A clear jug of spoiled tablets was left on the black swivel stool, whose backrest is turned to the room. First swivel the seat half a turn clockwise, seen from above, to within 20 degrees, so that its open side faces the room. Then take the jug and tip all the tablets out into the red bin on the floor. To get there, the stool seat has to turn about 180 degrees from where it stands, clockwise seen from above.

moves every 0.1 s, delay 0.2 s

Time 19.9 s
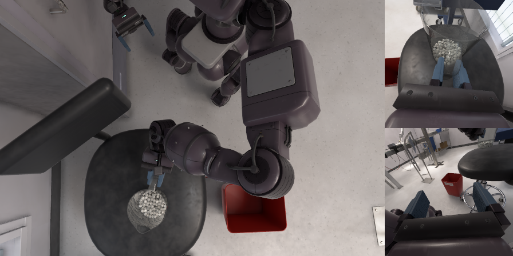C581 R451714366556508418417506444094e436720490 L468711241482548414402500521022e537635252

L543496492500492501500
L551494490500490501500e542492501
L556494489501490501500e546492505
L557493488501490502500e552491508
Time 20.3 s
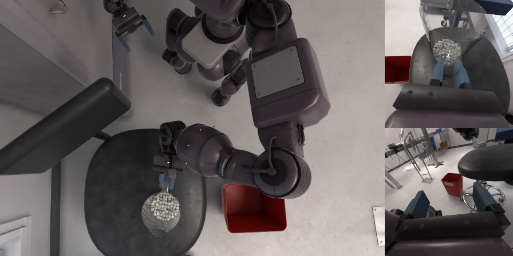C581 R451714366556508418417506444094e436720490 L481710239488548413401499513022e546634251

L558492489502489503500
L557491489503489503500
L556491488503489504500
L555493487503488505500
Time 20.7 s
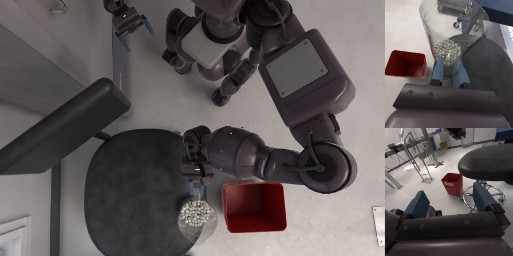C581 R451714366556508418417506444094e436719490 L505707235500552414400495498022e568630255

L550504488505487507500
L542516490507487509500
L529531491507487511500
L517540493507488513500
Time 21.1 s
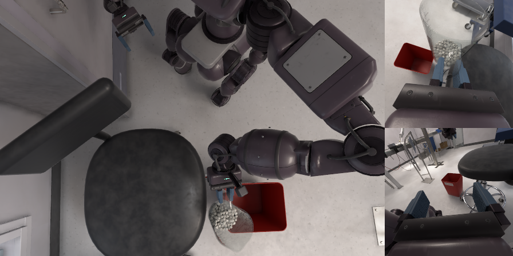C581 R451714367556508418417506444094e436719490 L526707230509559420403487480022e591629264

L507548495507489513500
L505551495507489513500
L505552495506488513500
L506552494505488514500
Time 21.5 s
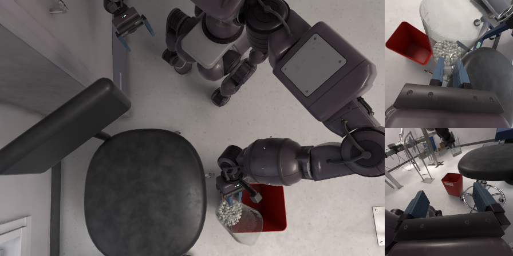C581 R451715366556508418417506444094e436719490 L533725227510570429412473461022e592632264

L507552493505489515500e480520488
L508552493505489515500
L509552493504489514500
L511552493503488514500
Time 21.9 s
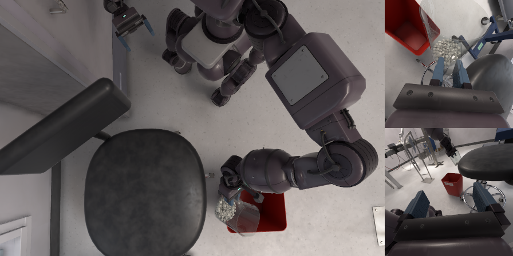C581 R451715367556508418417506444094e436719490 L536748224505578438427460444022e584640259

L513552493502488515500
L513551492502489516500
L513544492501489516500
L513536492501489516500
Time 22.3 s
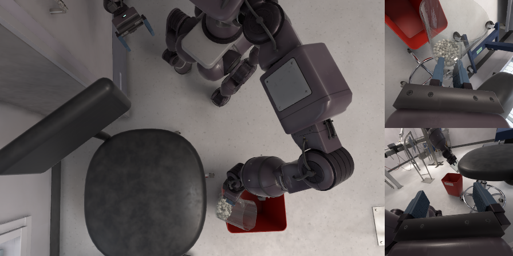C581 R451714366556508418417506444094e436720490 L541771220497582442448449431022e578653256

L513525493500490517500
L513516493500491517500
L513507492499491517500
L513502492498491517500
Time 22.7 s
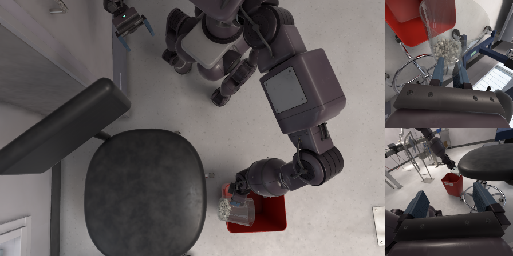C581 R451714366556508418417506444094e436720490 L546785217486581443472441424022e581667258

L514500493497492518500
L514499494497492518500e520511513
L514498495497492518500
L513498495496492517500
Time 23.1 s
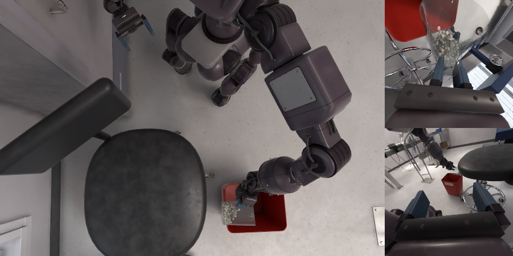C581 R451714366556508418417506444094e436720490 L551787214474576440494437423022e590673263

L514499498496493515500
L512498498496494514500
L512496499496494514500
L513497500496494514500
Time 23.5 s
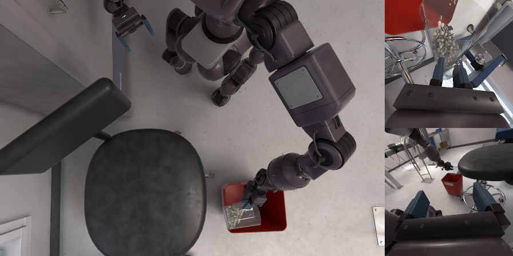C581 R451715366556508418417506444094e436719490 L557787213463565433520435426022e596677268

L513498500496494514500
L512499501495494513500
L513499502495494513500
L513500503495494513500
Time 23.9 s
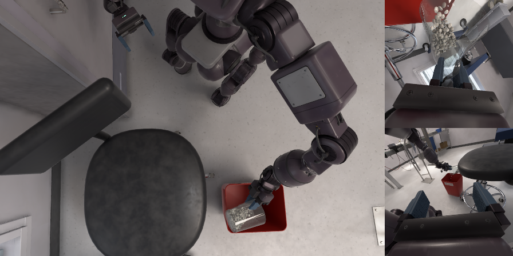C581 R451715366556508418417506444094e436719490 L562786212457553427539438432022e600681272

L513500502495494513500
L511501503494494513500
L512501504494494512500
L512502505495494512500
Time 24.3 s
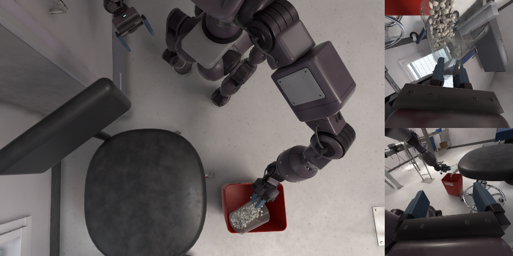C581 R451715366556508418417506444094e436719490 L567787213455540420556442440022e602686276

L511502504495494510500e499513506
L508502503496496508500
L504501501497498505500
hold
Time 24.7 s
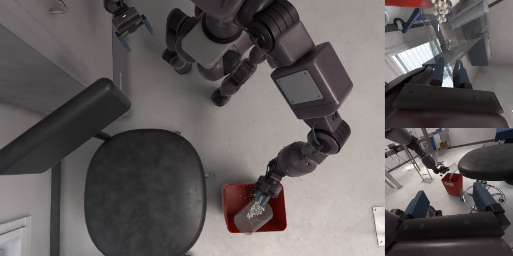C581 R451715367556508418417506444094e436719490 L572788215457526414569448450022e603693280

hold
L500500500
L500500500500500500500
hold
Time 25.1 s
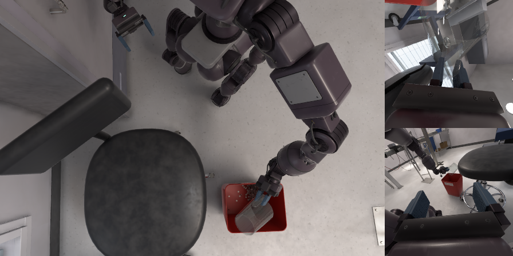C581 R451715366556508418417506444094e436720490 L573788215457524413571449451022e603695280

L500499500
hold
hold
hold
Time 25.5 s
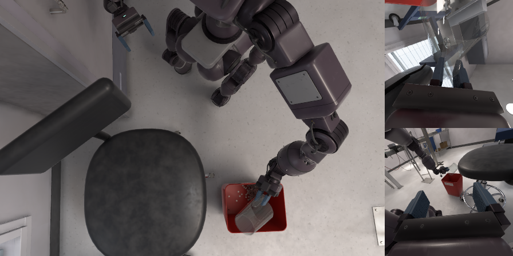C581 R451715366556508418417506444094e436720490 L573788215457524413571449451022e603695280

L494498498503503494500
L489496495505505488500
L485494494506507485500
L484497496507508484500
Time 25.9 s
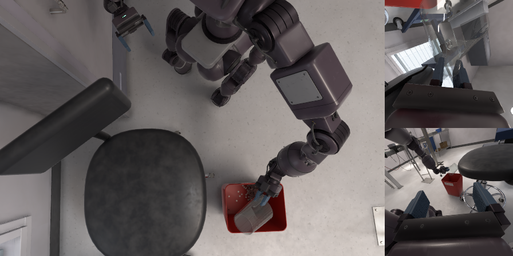C581 R451714366556508418417506444094e436720490 L571788215456529415567447448022e603693280

L483498496506508484500
L483498496505508484500
L483499498505508483500
L483500498505508483500
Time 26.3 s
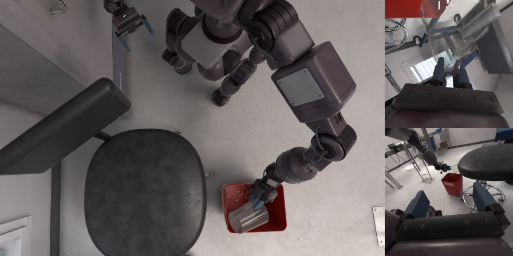C581 R451715366556508418417506444094e436720490 L565786213457547423547439436022e602685274

L482501501505508483500
L483501501504508483500
L484500502503508482500
L484499503502509482500e481487485
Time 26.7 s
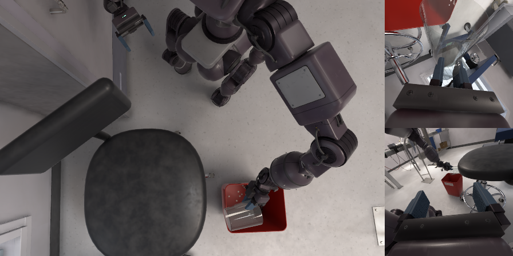C581 R451715366556508418417506444094e436720490 L557787212463564433523436427022e599679270

L485498504502509482500
L486498505502508482500
L487499506501508482500
L487498506501508482500
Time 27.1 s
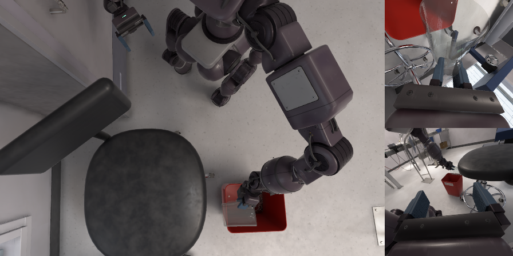C581 R451715366556508418417506444094e436720490 L551787214473575439497436423022e592674264

L488494508500508482500
L488488508499509483500
L488477508499510483500
L487466507498510483500e488469492
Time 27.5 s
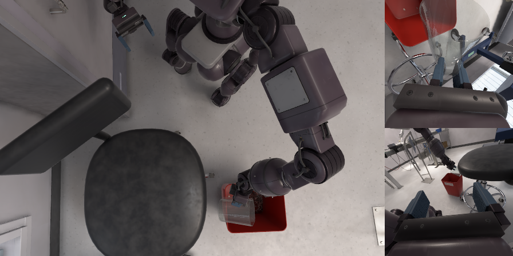C581 R451715366556508418417506444094e436720490 L546785217487581443472442424022e582669259

L486454508497511484500
L486448508497511484500
L488445508497511484500
L488444507496512485500
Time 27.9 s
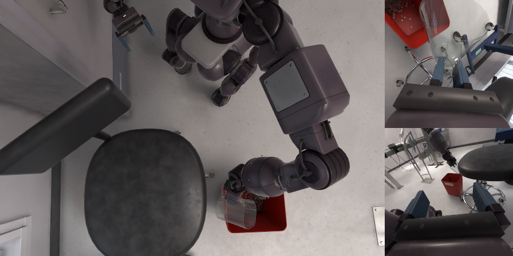C581 R451714366556508418417506444094e436720490 L540770221498581442447450431022e578657256

L490444507495512485500
L491445507494512485500e513472508
L492446507494511485500
L492446507494511485500
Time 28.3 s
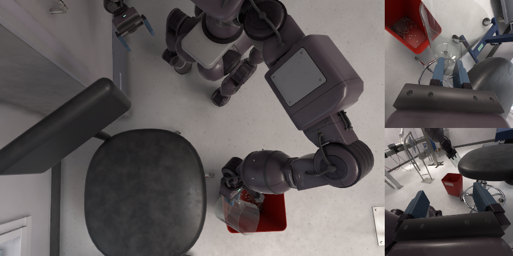C581 R451715367556508418417506444094e436720490 L536750224505578438429459443022e583643258

L494446506493512486500
L495446505492512486500
L495447504491512486500
L492451505491512487500
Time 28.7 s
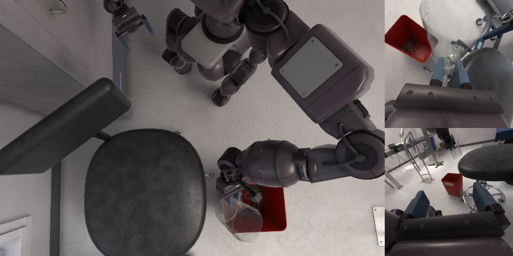C581 R451714366556508418417506444094e436720490 L533724227510570429412474461022e590633263

L480462507491512488500
L467475509491512489500
L453491510492512491500e459500476
L447503511494512494500e446505474
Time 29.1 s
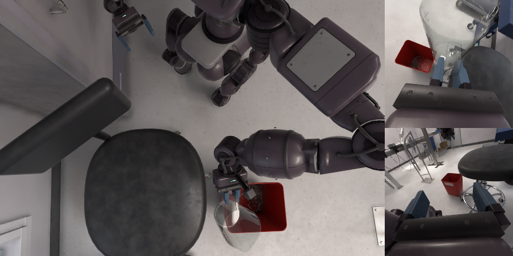C581 R451714367556508418417506444094e436720490 L527706230510558419403488480022e595630267

L443507512495511495500e442507475
L444509513496511496500e441510480
L442509512496511497500e444509483
L442508511497511498500e444509489
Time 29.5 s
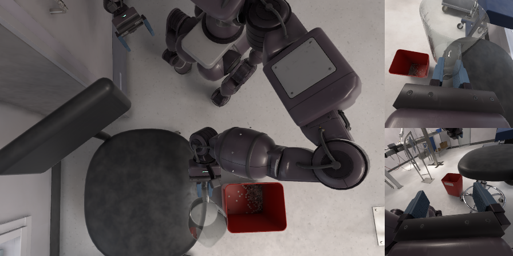C581 R451714367556508418417506444094e436719490 L506706234501551414400496497022e576632257

L443507512498510499500
L444507511498510500500
L452516510498509499500
L463522507499507500500
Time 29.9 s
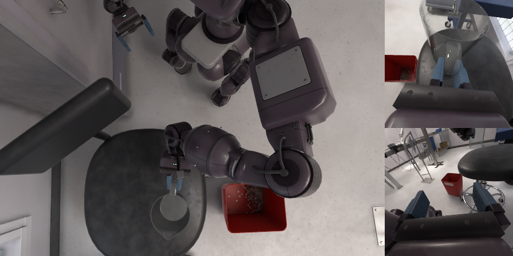C581 R451714367556508418417505444094e436719490 L481710239489548413401499512022e552635251

L481521504499504500500
L493515502
L500509501
hold
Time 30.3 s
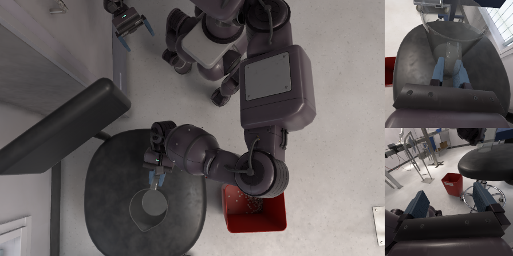C581 R451715366556508418417506444094e436719490 L468718241482547413402500520022e537642251

L501501499500500500500
hold
L501501499501500500525
hold
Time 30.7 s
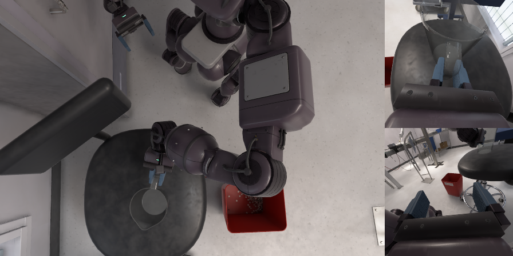C581 R451714367556508418417506444094e436719490 L468719242482546413402500521022e536644251

hold
L500501500500500499500
Le497497500
hold
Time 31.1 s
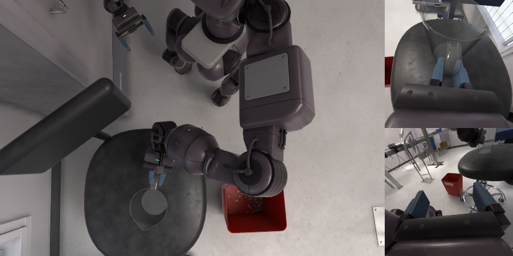C581 R451715367556508418417506444094e436719490 L468720241481547414402500521030e537644251

L500498502500500500508
L503494508
L504487517500500500513
L505480525
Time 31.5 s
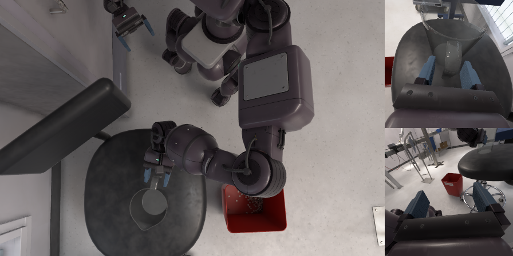C581 R451714366556508418417506444094e436720490 L468719242482547414402500521055e536643251

L506475529500500500512
L506469526
L505464522500499500510e503480502
L503461517e504477503
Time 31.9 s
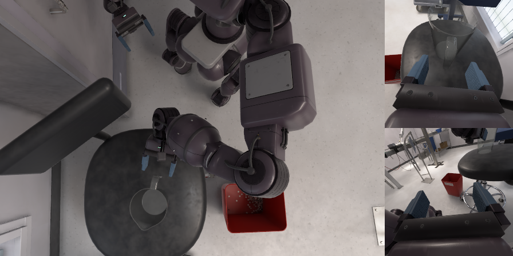C581 R451715366556508418417506444094e436720490 L471710252481547414402500521080e537640251

L502462513500500500504e506478503
L502470509e506483503
L501480506
L500490503
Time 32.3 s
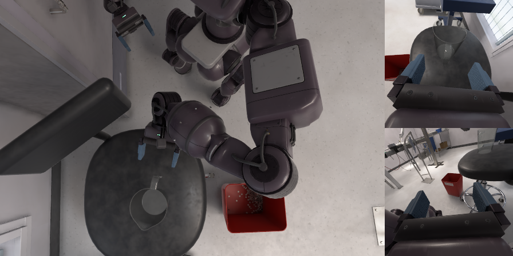C581 R451715367556508418417506444094e436720490 L472695259481547414402500521094e539631252

hold
hold
L500500499
hold
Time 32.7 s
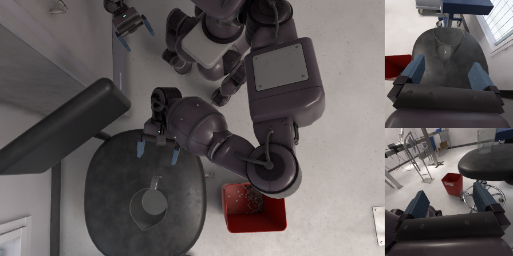C581 R451715366556508418417506444094e436719490 L472691261482547414402500521094e540628253

hold
hold
hold
hold
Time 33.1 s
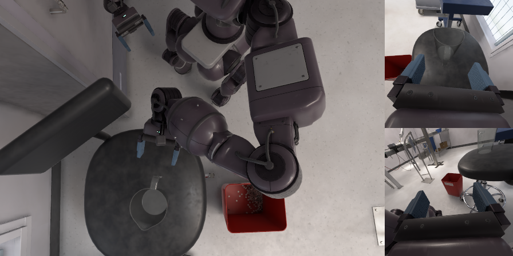C581 R451714366556508418417506444094e436719490 L472691260482547414402500521094e540628253

hold
hold
hold
hold
